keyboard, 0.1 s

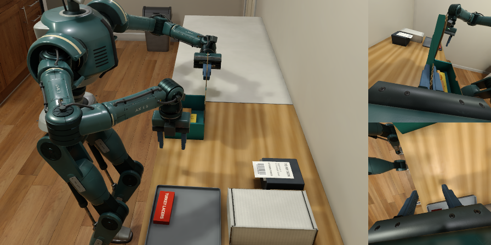R -35 705 967, 1 99 15, 99 0 -10, 59. L 90 643 1335, -8 26 -96, -100 -2 8, 3. Base. Camera 1673, 0 54 84, 100 0 0

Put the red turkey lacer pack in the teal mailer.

R> a3 r1 s29 L> z3
